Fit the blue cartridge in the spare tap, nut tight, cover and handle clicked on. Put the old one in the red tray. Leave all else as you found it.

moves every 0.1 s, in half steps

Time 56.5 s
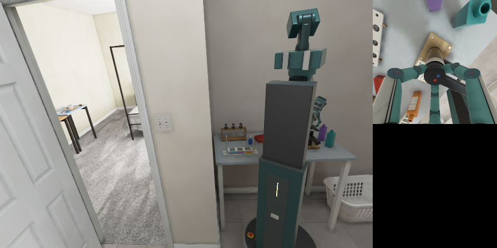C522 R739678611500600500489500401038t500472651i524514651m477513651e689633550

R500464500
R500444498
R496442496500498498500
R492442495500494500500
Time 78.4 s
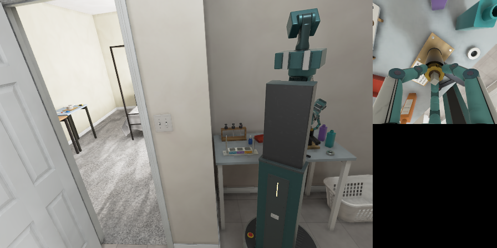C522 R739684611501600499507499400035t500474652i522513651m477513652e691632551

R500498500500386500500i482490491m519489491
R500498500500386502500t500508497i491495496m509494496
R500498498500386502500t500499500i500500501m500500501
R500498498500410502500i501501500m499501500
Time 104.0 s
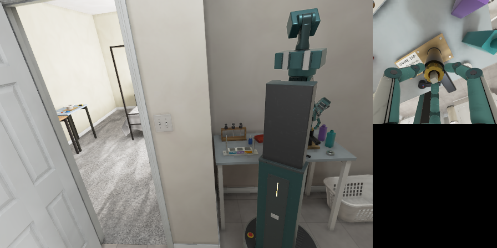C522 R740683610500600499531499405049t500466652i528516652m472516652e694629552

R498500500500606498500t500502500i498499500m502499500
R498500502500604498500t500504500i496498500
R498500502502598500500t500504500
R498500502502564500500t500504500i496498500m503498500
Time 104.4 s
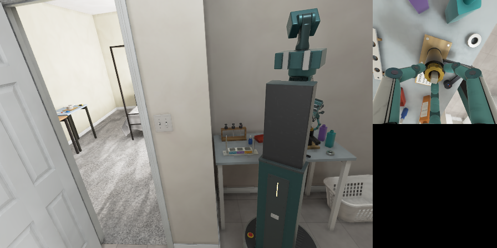C522 R739683611500600499458499409044t500469652i526515652m473515652e685635549

Rt500504500i497498500
Rt500504500m503498500
Rt500501500i500500501m500500501
R500500500500492500500t500509497i488493495m511493496
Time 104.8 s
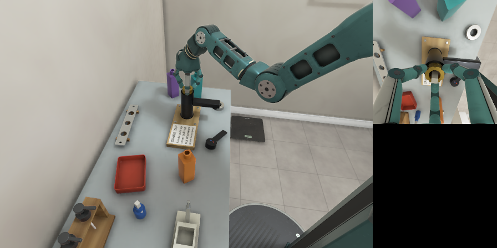C546 R500632433500600500584500445039t500472652i524514652m476514652e559584375

R502500498500458498500t500518492i476486487m523487488
R502502498500420498500t500519491i475485485m524486486
R502500500498398500500t500518492i477487487m521488488
R502500500498392500500
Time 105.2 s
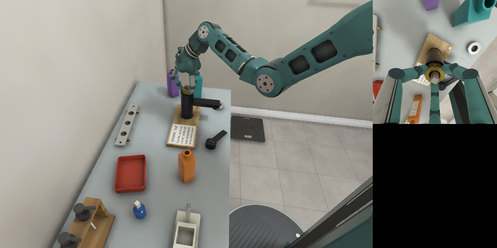C546 R500632433501600500599499490034t500474651i522512652m478513651e558581380

R500500500498392500500
R500500500498394500500t500520490i474485484m524486486
R500500500498394500500t500526487i468481478m530482480
R500498500498400500500t500526486i467481477m531482479
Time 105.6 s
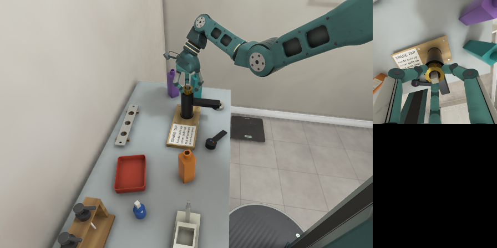C546 R500632433501600500578499562034t500475651i521512651m478513651e553571391

R500496500498438500500t500527486i467480476m532481478
R502492500500476500500
R502492500t500524488i469482479m529483481
R502492498t500518492i476486486m523487488
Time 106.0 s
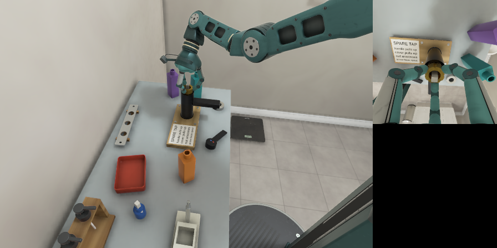C546 R500631433501600500557499582033t500475651i521512651m478513651e549565395

hold
R500498500i476485486
Rt500520491i474484484m525486486
Rt500519492i476485486m523487487
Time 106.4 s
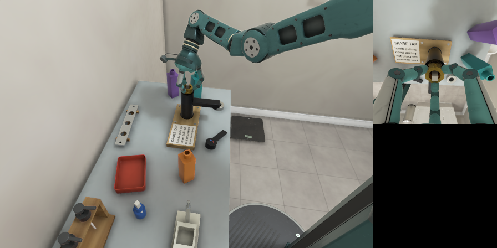C546 R500631433501600500557499582034t500474651i521512651m478513651e549565395

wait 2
R500498500
hold
Rt500518492i477486487m522487488
R500498500i477486487
Ri477486487
Ri477486487
R500490500
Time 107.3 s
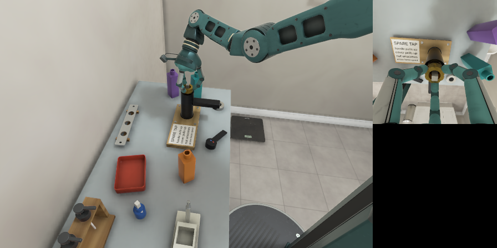C546 R500630433501600500558499582034t500474651i521512651m478513651e549565395

R500474500
R500460500
R500452498
R500456494t500521490i474484484m525485485
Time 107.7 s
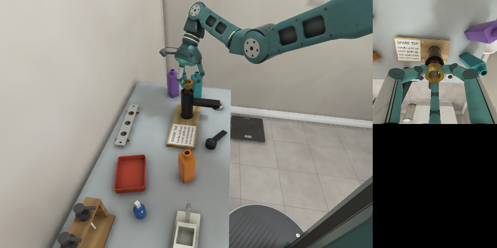C546 R500623433501600500558499582034t500474651i521512651m478513651e550566394

R499466486t500524488i471482480m528483482
R498486470498498500500t500527486i468480477m531482479
R497506452500494500500i468480477
R498528434500492500500i468480477
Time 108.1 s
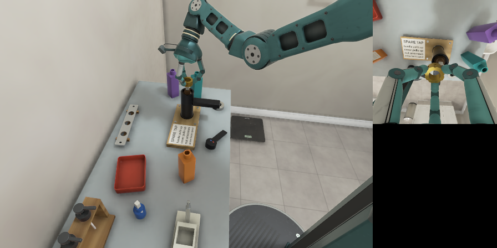C546 R499620427501600500556500583033t500475651i521512651m478513651e550570390

R496544422500492500500i468480477
R496562420498492500500
R498576426500492500500
R499590442500494500500
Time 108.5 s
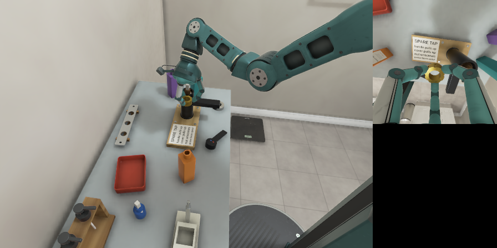C546 R499632411501600500551500586033t500475651i521512651m478513651e553579379

R498602458
R499604474498498500500
R501598488
R500582498i468480477m531481479
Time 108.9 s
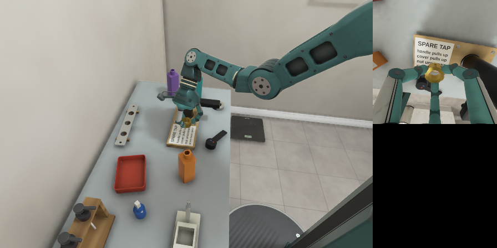C546 R499653404501600499549500587033t500475651i521512651m478513651e553581376

R500562500i468480477
R500542500i468480477
R500526500i468480477
R500514500i468480477
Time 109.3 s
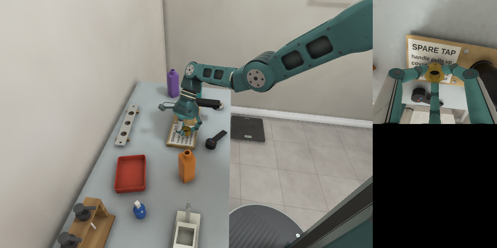C546 R499664404501600499549500587033t500475651i521512651m478513651e550578379

R500504500i468480477
Ri468480477
Ri468480477
Ri468480477
R500500500t500514494i482489491m517490492
R500500500502498500500t500499500i499500500m501500500
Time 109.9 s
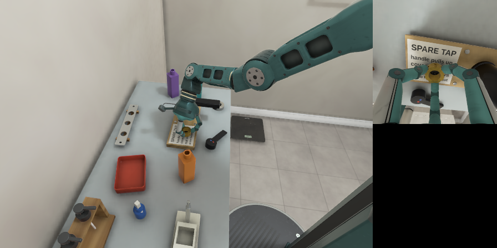C546 R499665404501600499549500587034t500474651i521512651m478513651e550577379

Ri501500500m499500500
Rt500499500i501501500m499501500
Rt500499500i501501500m499501500
Rt500498500i501501500m498501500
Rt500493500i507504500m494503500
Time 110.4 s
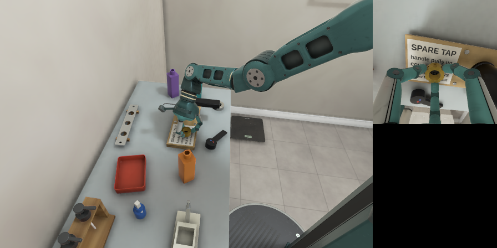C546 R499665404501600500549499587040t500471652i524514652m475514652e550577379

Rt500493500
Rt500495501
R500492500m498501501
R500476500
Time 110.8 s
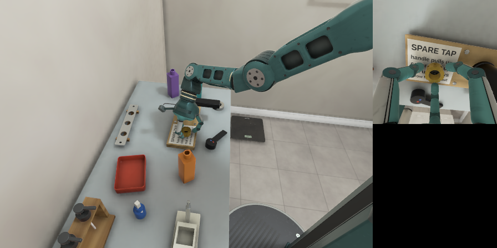C546 R499664404501600500549499587053t500465652i530517652m470517652e550578379

R500454502
R500436502
R500418504498506500500t500505500i496498501m505497500
R502404508498512500500t500511500i492495501m509495500
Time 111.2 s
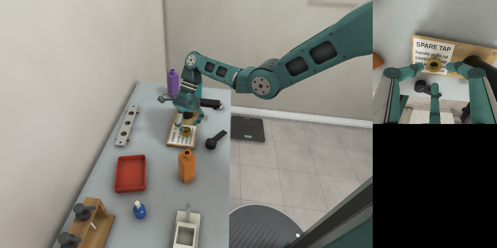C546 R498651405500600500550500587052t500466653i530517652m470517653e554582375

R501398516500520500500t500512500i490494500m511494500
R501406524500530500500t500503499i496497498m505497498
R500418530500538500500t500514495i482490492m518490492
R500434532500540500500t500502500i497498500m502499500
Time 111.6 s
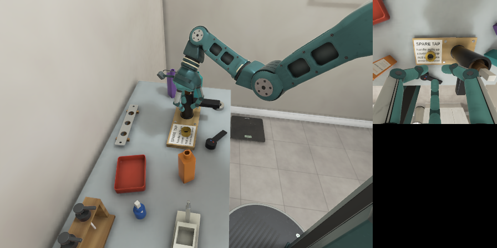C546 R499632409500600500566500575029t500476651i520512651m481511651e556583376

R500450532500540500500t500509497i490494496m511494496
R502462532500538498500t500496503i506503504m494503504
R502468532500538500500i504502502
R500474532500540500500t500496502i505503503
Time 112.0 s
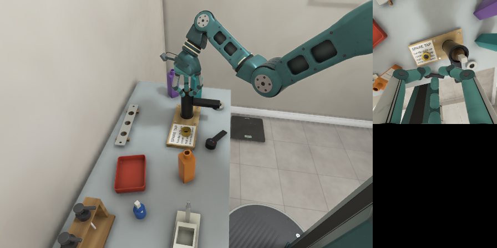C546 R499623416501600500585500553022t500480652i517510651m484509651e557582378

R500478532500540500500
R502482532500538500500
R502484532500538500500
R500486532502540500500
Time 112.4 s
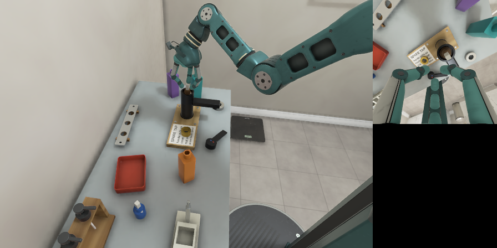C546 R499619423501600499596500527026t500478652i519511652m481511653e557581380

R500488532502540500500
R502490532500538500500
R502498530500538500500
R502514528502534500500
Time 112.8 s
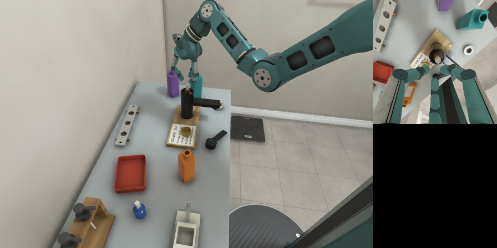C546 R500617430500600499600500499026t500478652i519511652m481511653e557580381

R501532522502528500500
R501548512500516500500
R500554504500506500500t500504500i496498500m505497500
R500546500
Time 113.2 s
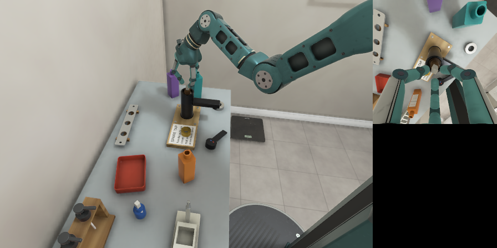C546 R500625433501600499599499485025t500479652i518511652m482510653e558581380

R500530500t500504500
Rt500504500i496498500m505497499
Rt500504500i496498500m505497499
R500500500t500504500i496498500m502499500
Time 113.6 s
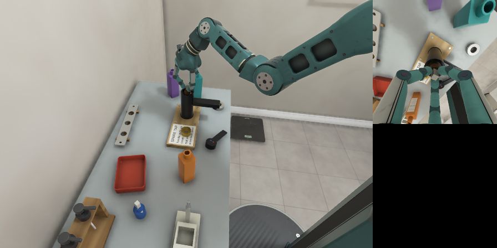C546 R500629433500600500599500485014t500485652i514508652m487508653e558582380

Rt500504500i496498500m500500499
Rt500501500i499500500m502499499
Rt500511494i485492491m516491490
Rt500521487i473485480m529483480
Rt500523486i471483477m531482477
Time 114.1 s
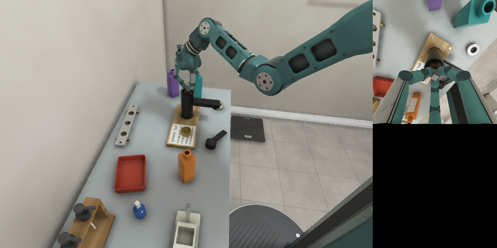C546 R500630433500600500599500485009t500488651i512507652m488507652e558582380

Rt500521487
R502498500m529483478
hold
hold
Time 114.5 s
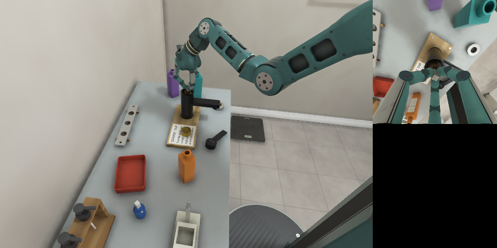C546 R500630433500600500599500485008t500489651i512507652m489506652e558582380

R502498500
hold
hold
R502480500
R502460500
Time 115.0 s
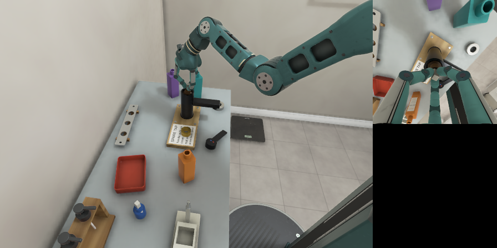C546 R500628433501600499599499485008t500489651i512507652m489506652e559582380

R500442502t500521486i469483475m531483475
R500432500t500524484i466482471m534481471
R500420498t500526481i463480466m537480466
R498420496t500527480i462479464m538479464
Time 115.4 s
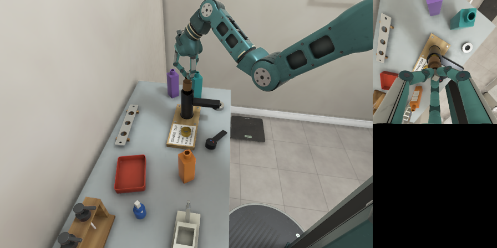C546 R500613433500600500599500485007t500490650i511506651m489506652e557580382

R493436486t500527481i462480465m538479464
R485452475500498498500i462480465m538479464
R474470461500496498500i462480465m538479464
R465488446498494500500i462480465m539479464
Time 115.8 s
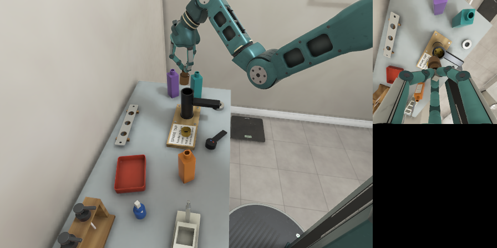C546 R496605427501600500599500487007t500490650i511506651m489506652e553578382

R454510427498492500500t500526482i462480465m539479464
R449526413500492500500i462480465m539479464
R443536407500492500500i462480464m539479464
R443538407500492500500i462480464m539480464
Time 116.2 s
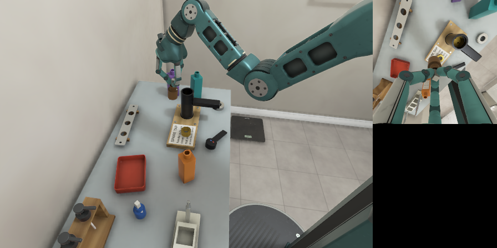C546 R485610409501600500600499493007t500490650i511506651m489506652e550581373

R443538407500490500500i462480464m539480464
R443538409500490500500i462480464m539480464
R443538409500492502500i462480464m539480464
R443538407498492502500i462481464m539480464
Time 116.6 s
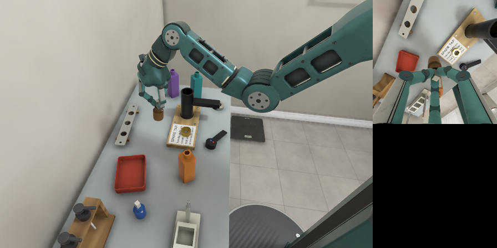C546 R473618389501600500600499499007t500490650i511506651m489506652e547582363

R441538405498490500500i462481464m539480463
R441536407500490500500i461481464m539480463
R441538407500492502500i461481464m539480463
R443538411500492502500i461481464m539480463
